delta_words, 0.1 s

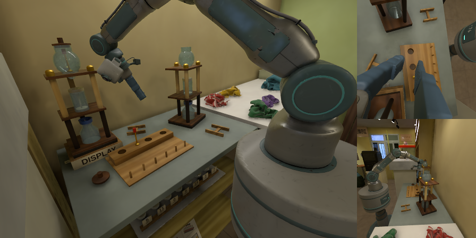R -177 198 713, 42 90 11, 33 -4 -94, 30. Base. Camera 453, -2 41 91, 100 6 0

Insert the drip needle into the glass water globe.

R left 28 down 42 near 39 tipaway 1 ccw 4 tipright 1 B500500500
